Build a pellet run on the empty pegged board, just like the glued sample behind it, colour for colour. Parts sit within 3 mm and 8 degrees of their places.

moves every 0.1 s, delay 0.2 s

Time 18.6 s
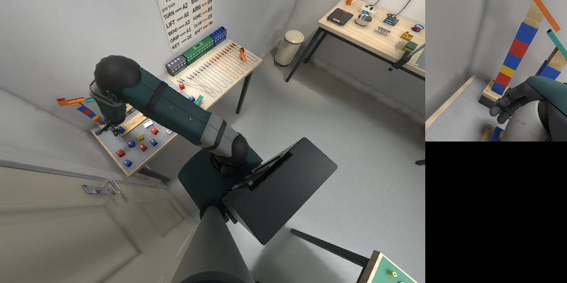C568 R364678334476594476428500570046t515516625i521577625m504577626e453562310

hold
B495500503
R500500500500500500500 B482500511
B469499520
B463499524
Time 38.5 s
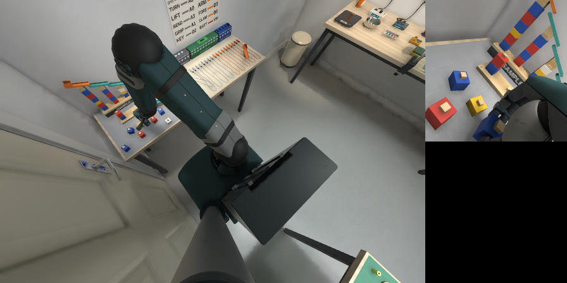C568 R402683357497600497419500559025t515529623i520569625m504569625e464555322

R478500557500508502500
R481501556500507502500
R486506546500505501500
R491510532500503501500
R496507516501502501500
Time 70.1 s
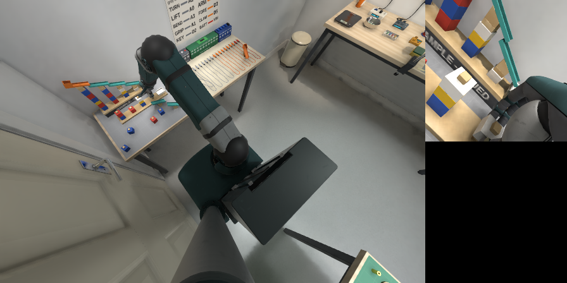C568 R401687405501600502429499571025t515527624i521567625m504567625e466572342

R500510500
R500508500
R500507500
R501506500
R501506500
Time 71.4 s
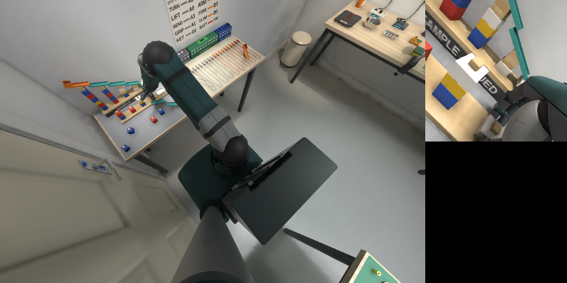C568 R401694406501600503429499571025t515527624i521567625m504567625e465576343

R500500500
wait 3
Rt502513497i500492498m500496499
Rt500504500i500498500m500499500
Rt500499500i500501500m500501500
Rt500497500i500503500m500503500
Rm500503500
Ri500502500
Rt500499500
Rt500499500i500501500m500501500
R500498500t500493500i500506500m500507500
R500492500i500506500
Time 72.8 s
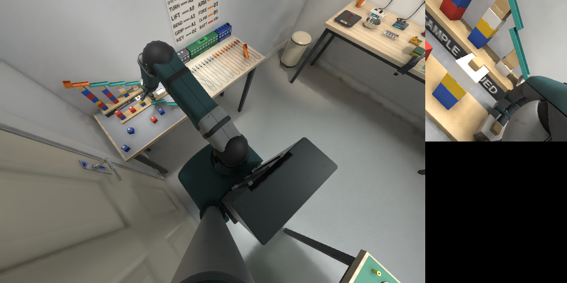C568 R401694406501600503429499571032t515524624i521571625m503570625e465576343

R501485500t500494500i500505500
R502479498500501501500m501502500
R506476494499501501500
R517477484498502500500
R526480477498503500500
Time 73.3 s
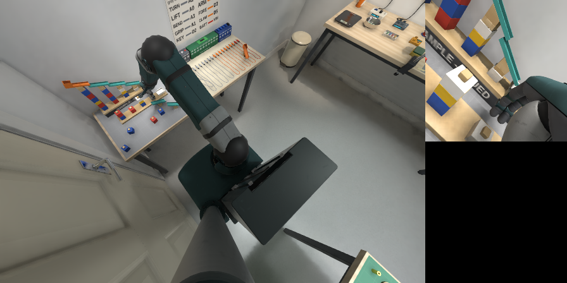C568 R403685404500600502430498571045t515517624i521577625m504577625e467569341

R526488477
R520497481499501500500
R510501490
hold
hold
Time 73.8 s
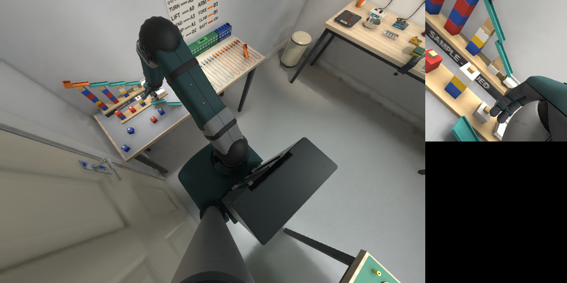C568 R413680395499600501432499573045t515517624i521577625m504577625e472559336

R500502500t500502500i500499500m500499500
R501512501499502500500t500505500i500495500m500495500
R502523501498503501500
R502527501499502501500t500502500i500499500m499500500
R501525501500501501500t501507499i500496499m500498499
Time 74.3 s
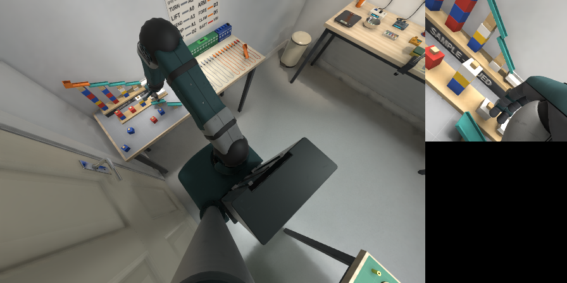C568 R414684395499600499433500575040t515519624i521574625m504575625e472560337

R500520500t500503500i500496500m500496500
R500515500t500503500
R500508500t500498501i500501501m500499501
Rt500506499i500497499m500499499
Rt500501500i500499500m500499500
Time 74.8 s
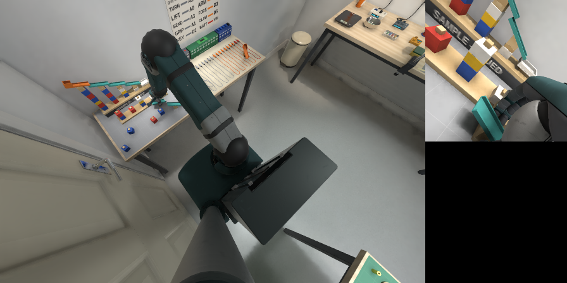C568 R414695395498600499435500576030t515524624i521569625m504570625e469568341

Rt500505499i500495499m500497499
Rt500502501i500497501m500497501
Ri500496501m500496501
Rt500497500i500502500m500496500
Rt500504499i500497499m500499499
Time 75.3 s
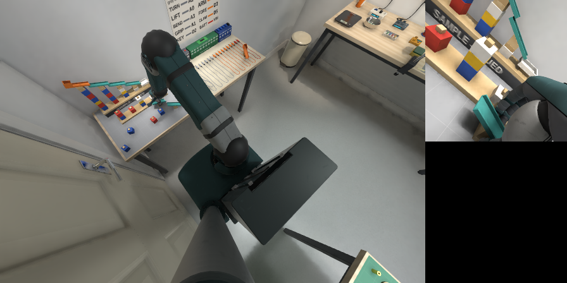C568 R414695395498600499435500576024t515527624i521566626m504567626e468568341

Rt501512496i500493497m500498498
Rt502520494i500488496m500497498
Rm500495498
Ri499488497
hold
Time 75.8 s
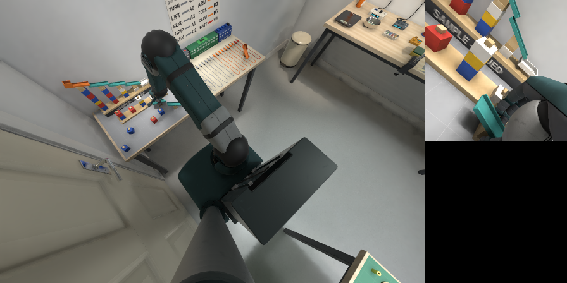C568 R414695395498600499435500576021t515529623i521565625m504566625e468568341

hold
R499490501
R497479503
R487470511500500501500
R477468520
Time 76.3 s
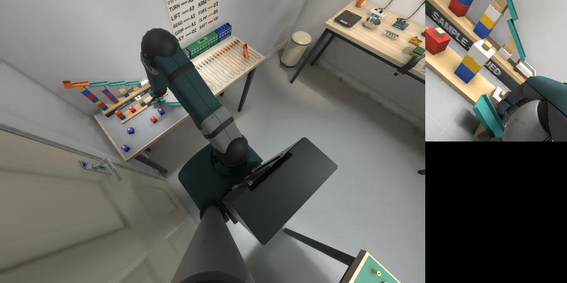C568 R413691395498600499435500576021t515529623i521565625m504566624e470565340

R473476524500500501500
R476488521
R486496513
R495499504
R500499500501500501500
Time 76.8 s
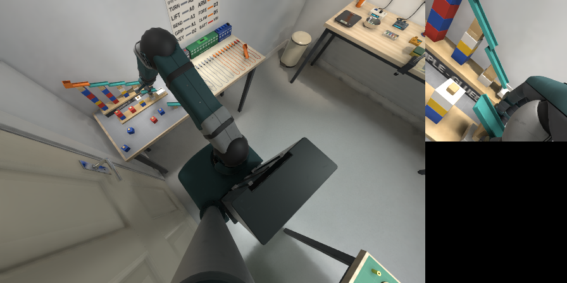C568 R402680405497600499435499576021t515529623i521565625m504566624e468567340

R500499500
hold
R500501500
R500505500501499500500
R499510500
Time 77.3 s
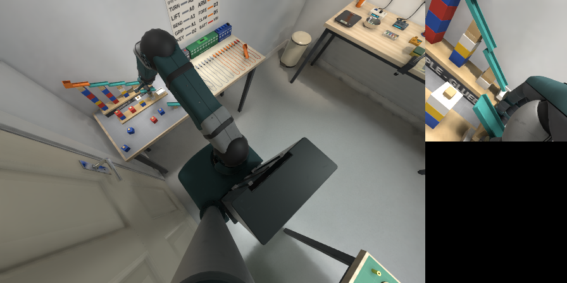C568 R401680405496600499435498576021t515529623i521565625m504566624e468567340

R499511500
R500509500501500501500
R500507500
R500506500
R500506500
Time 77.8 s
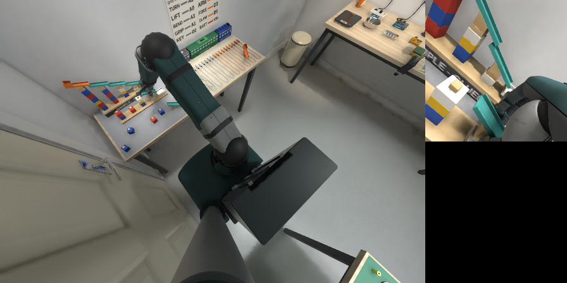C568 R401685405496600501434496575021t515529623i521565625m504566624e467570341

R500506500
R500504500
hold
Rt501516495i500488496m500496499
hold
R500500500
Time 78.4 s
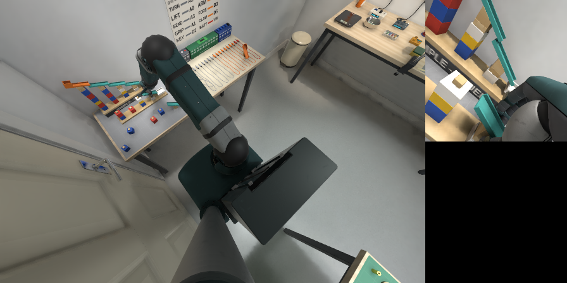C568 R401687406496600501434496575021t515530623i521565625m504566624e466572342

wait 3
Rt501514496i499490497
R500501500t500506499i500496499m500498500
Rt500499500i500501500m500501500
R500502500t500497500i500503500m500503500
hold
hold
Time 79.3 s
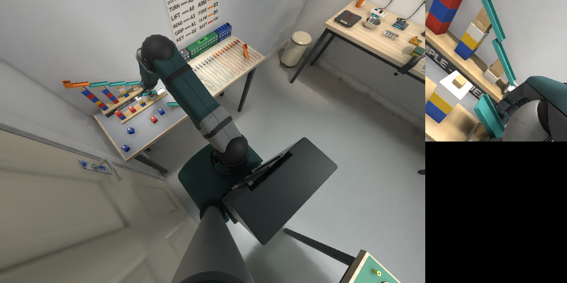C568 R401687406496600501434496575023t515529624i521566625m504567625e466571342

R500499500t500497500i500503500m500503500
R500492500t500491500i500509500m500508500
R500484500t501491501
R501479500
R501478499
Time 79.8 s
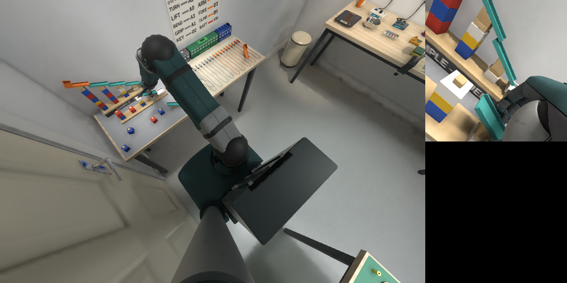C568 R401686405496600501434496575032t514524623i521571625m504572625e467571341

R506480492499501500500t500498500i500501500
R514483483498502501500
R523490472498503502500
R530498462497505503500
R533507458495508504500
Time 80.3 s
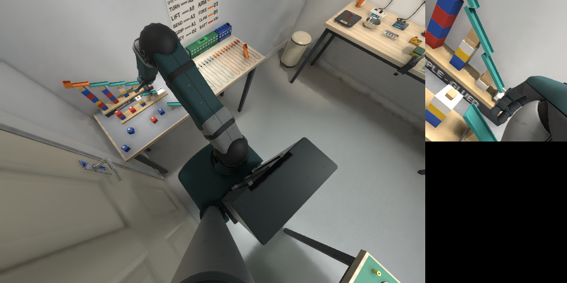C568 R405675400494600500436496577045t515517624i521577625m504577625e472558335

R531514458493510505500
R520519467493509505500
R508520480495507504500
R501515491497503502500
hold
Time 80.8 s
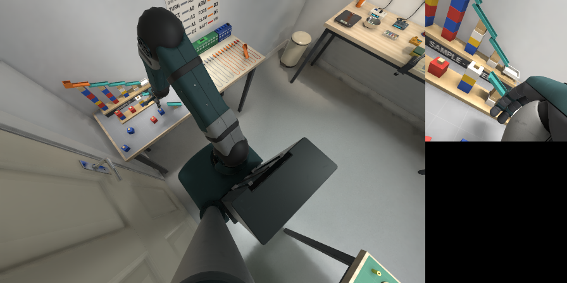C568 R419681380485599492448499585046t515516624i521577625m504577625e474553332

hold
hold
R500509500499503502500t500503500i500497500m500497500
R501519501498505503500t500505500m500499500
R502523501498504503500t500503500m500497500
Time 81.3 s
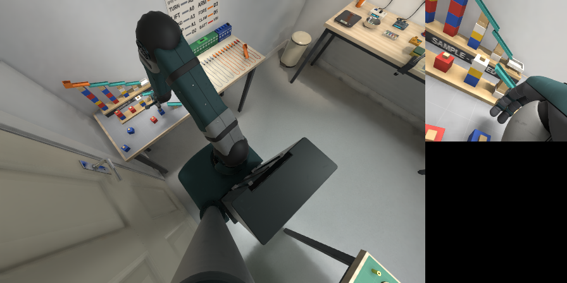C568 R419684379483598491450499587046t515516624i521577625m504577625e473555333

R501521501499503502500t500506500i500497500
R500516500t500503500i500496500m500496500
R500512500t500505500i500497500m500499500
R500507500t501511498i500492499m500496499
Rt500502500i500498500m500499500
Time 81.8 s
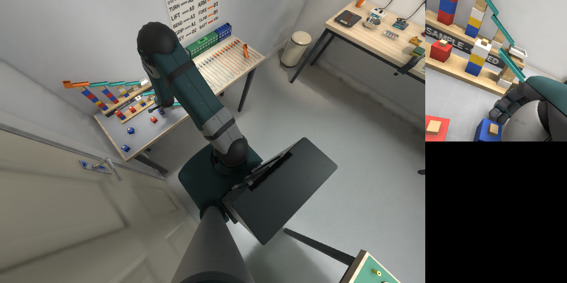C568 R419694379479597489455500589036t515522624i521572625m504573625e470562337

Rt500508498i500494499m500496499
R501500500t500499500i500499500m500500501
Rt500508498i500495499m500498500
Rt501515496i500491498m500496499
Rt502518495i500489497m500495498
